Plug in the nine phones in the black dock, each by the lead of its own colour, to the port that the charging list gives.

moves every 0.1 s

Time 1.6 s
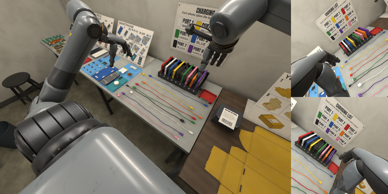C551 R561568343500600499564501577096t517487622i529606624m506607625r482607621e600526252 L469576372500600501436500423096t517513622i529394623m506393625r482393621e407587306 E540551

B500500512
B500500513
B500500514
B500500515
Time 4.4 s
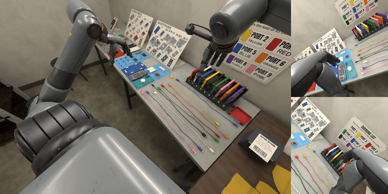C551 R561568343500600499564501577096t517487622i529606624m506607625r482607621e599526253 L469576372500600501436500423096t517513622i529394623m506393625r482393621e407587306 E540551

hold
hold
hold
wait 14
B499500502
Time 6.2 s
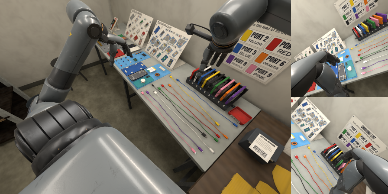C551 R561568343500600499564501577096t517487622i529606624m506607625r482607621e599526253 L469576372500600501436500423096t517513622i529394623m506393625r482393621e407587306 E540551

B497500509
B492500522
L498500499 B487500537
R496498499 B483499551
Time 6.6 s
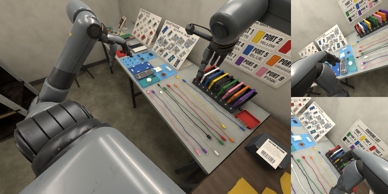C551 R561568343499600499564501577096t517487622i529606623m506607625r482607621e600526251 L468576372499600501436500423096t517513622i529394623m506393625r482393621e409587308 E540551

R495498499 L496499498 B479499561
L497499499 B476498568
B474498572
B473498575
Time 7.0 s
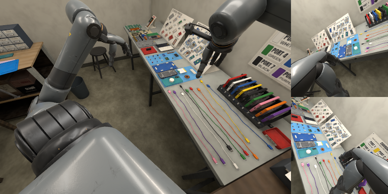C551 R561568343500600499564501577096t517487622i529606623m506607625r482607621e601526251 L468576372500600501436500423096t517513622i529394623m506393625r482393621e410587309 E540551

B473498573
B473498571
R500500500 B476498566
B479499558
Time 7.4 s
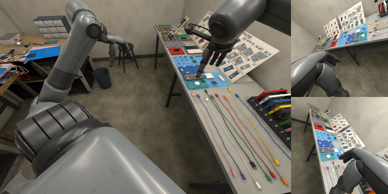C551 R561568343500600499564501577096t517487622i529606623m506607625r482607621e601526252 L468576372500600501436501423096t517513622i529394623m506393625r482393621e410587308 E540551

R502500500 B482499547
B486499535
R503501499 L503500500 B492500522
B498500509
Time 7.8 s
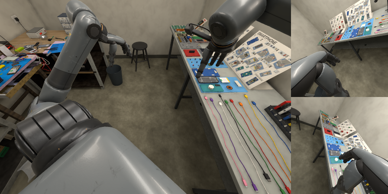C551 R561568343500600499564500576096t517487622i529606623m506607625r482607621e600526253 L469576373500600501436501423096t517513622i529394623m506393625r482393621e408588306 E540551

R504501501 L504500501 B505500501
B513500500
B523500500
L501501502 B533500501
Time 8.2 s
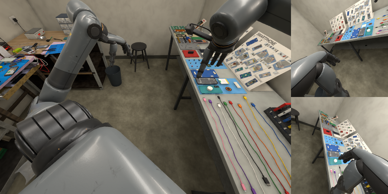C551 R562568343500600499564500576096t517487622i529606623m506607625r482607621e599526252 L469575373500600501436501423096t517513622i529394623m506393625r482393621e407587305 E540551

B542500502
B549500502
B556500502
B561500501
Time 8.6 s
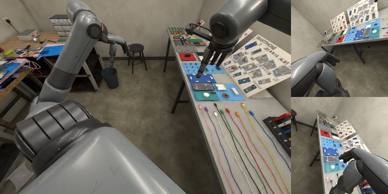C551 R561568343500600499564501576096t517487622i529606623m506607625r482607621e598526251 L469576373500600501436501423096t517513622i529394623m506393625r482393621e405587303 E540551

B565500501
B567500501
B569500501
B569500501
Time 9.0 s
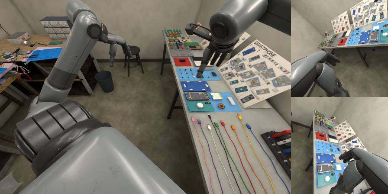C551 R561568343500600499564501577096t517487622i529606623m506607625r482607621e599526253 L469576372500600501436500423096t517513622i529394623m506393625r482393621e407587306 E540551

B567500501
R500500499 B564500501
B560500501
B554500501
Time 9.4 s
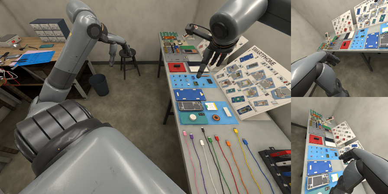C551 R561568343500600499564501577096t517487622i529606623m506607625r482607621e597526250 L469576372500600501436500423096t517513622i529394623m506393625r482393621e405587303 E540551

B547500501
B540500500
B532500500
B522500500
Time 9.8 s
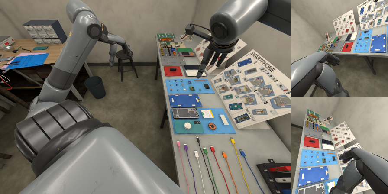C551 R561568343500600499564501577096t517487622i529606623m506607625r482607621e598526251 L469576372499600500436500423096t517513622i529394623m506393625r482393621e406587304 E540551

B512500500
B503500498
B499500492
B499500483
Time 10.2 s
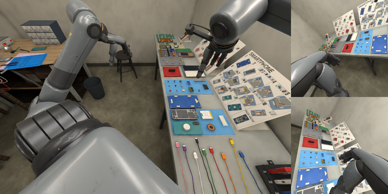C551 R561568343500600499564501577096t517487622i529606623m506607625r482607621e600526254 L469576373500600501436500423096t517513622i529394623m506393625r482393621e407587305 E540551

B500500473
L504501501 B500500464
R503501500 B500500457
B500500450
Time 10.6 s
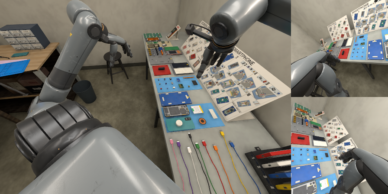C551 R562568343500600499564501576096t517487622i529606623m506607625r482607621e599526254 L469576372500600501436500423096t517513622i529394623m506393625r482393621e405587304 E540551

R500499498 L500498499 B500500444
B500500437
L501500500 B500500432
R502500500 B500500427
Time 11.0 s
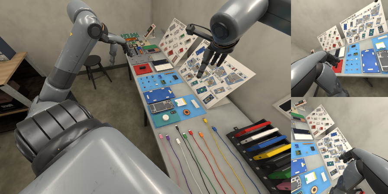C551 R562568343500600499564501577096t517487622i529606623m506607625r482607621e599526255 L469576372500600501436500423096t517513622i529394623m506393625r482393621e405587303 E540551

B500500423
B500500419
L501499499 B500500418
B500500417
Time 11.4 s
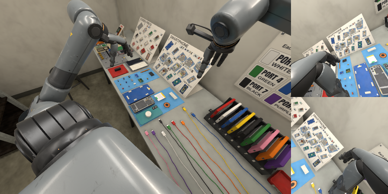C551 R562568343500600499564501577096t517487622i529606623m506607625r482607621e599526256 L469576373500600501436500423096t517513622i529394623m506393625r482393621e405587303 E540551

B500500417
B500500417
B500500419
B500500422
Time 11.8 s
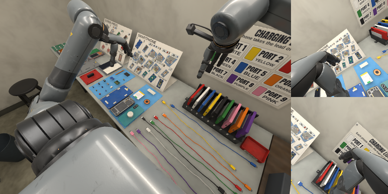C551 R562568343500600499564501577096t517487622i529606623m506607625r482607621e599526256 L469576373500600501436500423096t517513622i529394623m506393625r482393621e405587303 E540551

B500500426
B500500431
L499500500 B500500437
B500500443
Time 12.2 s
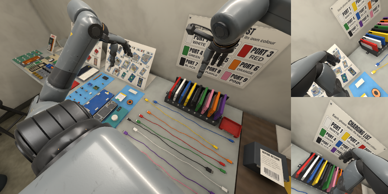C551 R562568343500600499564501577096t517487622i529606623m506607625r482607621e599526255 L469576373500600501436500423096t517513622i529394623m506393625r482393621e405587304 E540551

L499500499 B500500451
R499500500 L499500499 B500500458
B500500466
L498500500 B499500474
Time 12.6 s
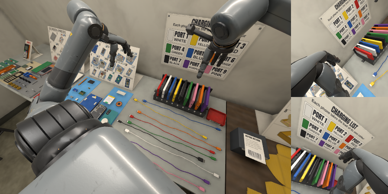C551 R562568343500600499564501577096t517487622i529606623m506607625r482607621e599526254 L469576372500600501436500423096t517513622i529394623m506393625r482393621e406587305 E540551

B499500484
R498499500 L498500500 B500500492
hold
R499500501
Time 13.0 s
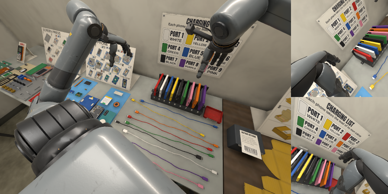C551 R561568343500600499564501577096t517487622i529606623m506607625r482607621e600526253 L469576373500600501436500423096t517513622i529394623m506393625r482393621e407587306 E540551

L500500500
hold
hold
hold
hold
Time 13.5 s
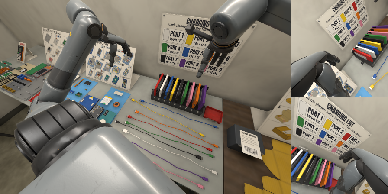C551 R561568343500600499564501577096t517487622i529606623m506607625r482607621e599526253 L469576372500600501436500423096t517513622i529394623m506393625r482393621e407587306 E540551

hold
R500503500e500503500 L500503500e500503500
R500510500e500511500 L500510500e500511500
R500518500e500518500 L500518500e500518500
R500521500e500521500 L500521500e500521500
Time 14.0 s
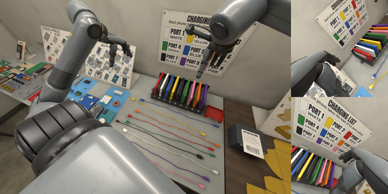C551 R561568343500600499564501577096t517487622i529606623m506607625r482607621e599526253 L469576373500600501436500423096t517513622i529394623m506393625r482393621e407587306 E540551

R500519500e500519500 L500519500e500519501
R500512500e500513500 L500511500e500513501
L500503499
hold
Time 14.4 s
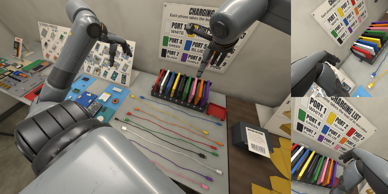C551 R561568343500600499564501577096t517487622i529606623m506607625r482607621e599526253 L469576372500600501436500423096t517513622i529394623m506393625r482393621e407587306 E540551

hold
hold
hold
E493502
E471508
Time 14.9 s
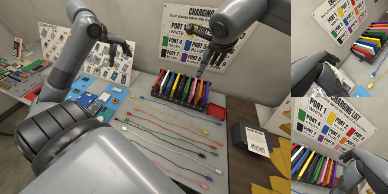C551 R561568343500600499564501577096t517487622i529606623m506607625r482607621e599526253 L469576372500600501436500423096t517513622i529394623m506393625r482393621e407587305 E540551

E443517
E423522
E424522
E446515
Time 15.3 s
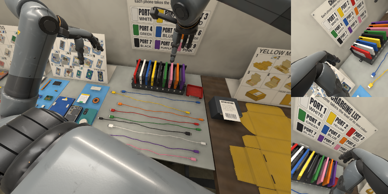C556 R529567357500600499541501591096t517487622i529606623m506607625r482607621e590525280 L432574360499600501460500409096t517513622i529394623m506393625r482393621e391586279 E524556

hold
L500500500
hold
hold
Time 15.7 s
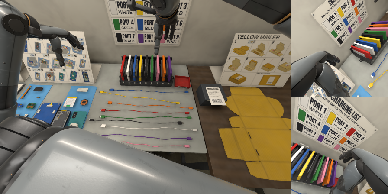C557 R516566359500600499532501595096t517487622i529606623m506607625r482607621e585524290 L419574353499600501469500405096t517513622i529394623m506393625r482393621e387586268 E518558

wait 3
Lm500505500r500501500
Lm500529496r502518501
Lm500553478r504547491
Li500501500m500552461r505562462
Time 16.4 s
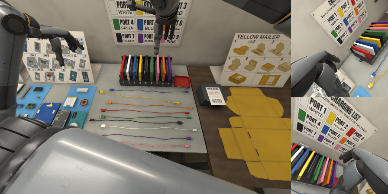C557 R516566359500600499532501595096t517487622i529606623m506607625r482607621e585524290 L419574353499600501469500405081t517513622i529394624m506437612r485429617e387586268 E518558

Lm500531457r503544447
hold
hold
Lm500501497r500500495
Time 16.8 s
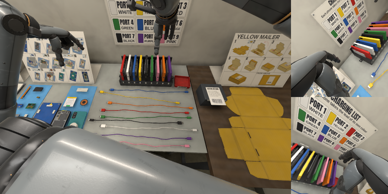C557 R516566359500600499532501595096t517487622i529606623m506607625r482607621e585524290 L419574353499600501469500405071t517513622i529395624m506456576r487460568e387586268 E518558

Lr500500498
Rm500495500r500499500 Lm500500499
Rm500471496r502482501
Rm500447478r504452490
Ri500499500m500448461r505438462
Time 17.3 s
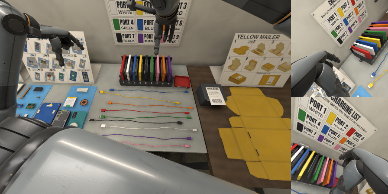C557 R516566359500600499532501595087t517487622i529606623m506575619r484584621e585524290 L419574353499600501469500405071t517513622i529395624m506456575r487460567e387586268 E518558

Rm500469457r503457451
Rr501483463
Rr500498481
Rm500499496r500500492
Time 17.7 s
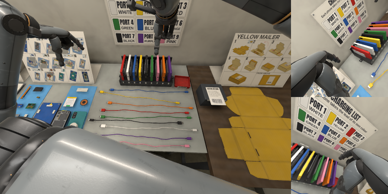C557 R516566359500600499532501595071t517487622i529605624m506544577r487540573e585524290 L419574353499600501469500405071t517513622i529395624m506456575r487460567e387586268 E518558

R501500499t500502501i499494502r500500495 Lt500498501i499506502
R504500498500504500500t500507502i499487502m500500499 Lt500493502i499513502
R508500496500508500500t500511502i499485499 Lt500489502i499515499
R515499492501515500500t500511501i499489497 Lt500489501i499511497
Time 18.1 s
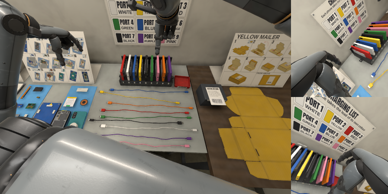C557 R518566359500600499537501593058t517494624i528592625m506544575r487540567e585524289 L419574353499600501469500405058t517506624i528408625m506456575r487460567e387586268 E518558

R522500489501521500500t500511498i499491490 Lt500489498i499509490
R528500486501524500500t500510493i499489486 Lt500490493i499511486
R530501485501524499500t500511487i499489488 Lt500489487i499511488
R531501485501524499500t500511486i499490494e507489492 Lt500489486i499510494
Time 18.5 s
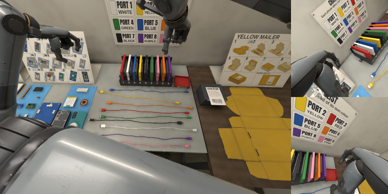C557 R529567353500600501566499575035t517509617i527577611m506544575r487540567e589522287 L419574353499600501469500405035t517491617i527423611m506456575r487460567e387586268 E518558

R531501485500525499500t500510490i499490498e506482489 Lt500490490i499510498
R531500484500525500500t500510495i499494499e504479488 Lt500490495i499506499
R531501484501525500500t500510499i500495500e504479487 Lt500490499i500505500
R531501485501525499500t500504500i500498500e503480488 Lt500496500i500502500
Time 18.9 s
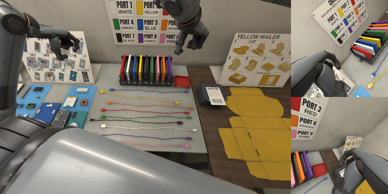C557 R542567346501600503589498546018t517522608i526568609m506544575r487540567e591514281 L419574353499600501469500405018t517478608i526432609m506456575r487460567e387585268 E518558

R531502485500525499500e501481488
R531502485500524500500t500501500e501482487 Lt500499500
R531503485500524500500t500503500e502483487 Lt500497500
R530503484501525500500t500500499i500498499e501484488 Lt500500499i500502499r500500499
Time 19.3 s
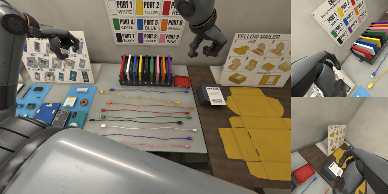C557 R556568340503600503599497511014t517525608i526567609m506544575r487540567e592506276 L419574353499600501469500405014t517475608i526433609m506456575r487460567e387585268 E518558

R531503484501525500500t500502499i499496499m500500498r500500498e501486488 Lt500498499i499504499m500500498r500500498
R531503485500524499500t500501500i500501500m500500501r500500501e500487489 Lt500500499i500501500m500501500r500500499
R531504486500524499500i500502501m500500501r500500501e500488489 Lt500499501i500498501m500500501r500500501
R530505485501525500500r500500501e500489490 Lm500500501r500500501
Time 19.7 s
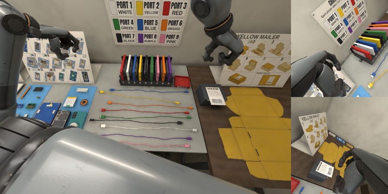C557 R569570333505600503597496474012t517526608i526566609m506544575r487540567e593500271 L419574353499600501469500405012t517475607i526435609m506457575r487460566e387586268 E518558

R530505485501525500500e504494490
R530506485500524500500e509501492
R530507485500524500500e513506493
R530508486501524500500e514507493
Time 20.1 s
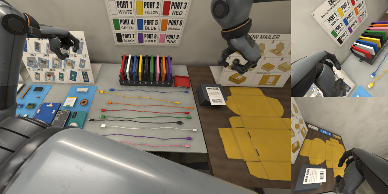C557 R582572327506600503580497441013t517526608i526567609m506544575r487540567e597500267 L419574353499600501469500405013t517474608i526433609m506456575r487460567e387585268 E518558

R530508485501524499500
R530510485501525499500
R529511486501525500500
R528512486501524500500
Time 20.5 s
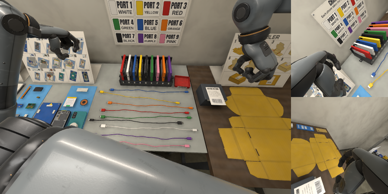C557 R593576321508600502557498418013t517526608i526567609m506544575r487540567e603504263 L419574353499600501469500405013t517474608i526433609m506456575r487460567e387586268 E518558

R528513486501524500500
R527516486501524500500
R526518487501524500500
R525520488501524500500
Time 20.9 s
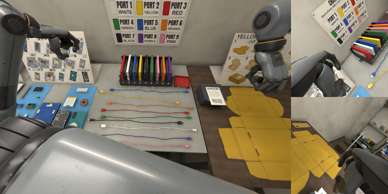C557 R606583314508600501519499402013t517526608i526567609m506544575r487540567e609509259 L419574353499600501469500405013t517474608i526433609m506456575r487460567e387586268 E518558

R522522489501523500500
R518526491500519500500
R515527493500513500500
R510525495501507500500
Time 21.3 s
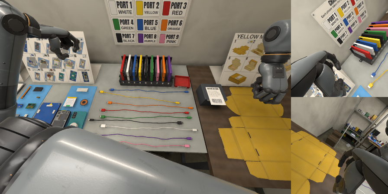C557 R615594310508600499491499400013t517526608i526567609m506544575r487540567e614515258 L419574353499600501469500405013t517474608i526433609m506456575r487460567e387586268 E518558

R505521497
R502515499
R500509500
hold
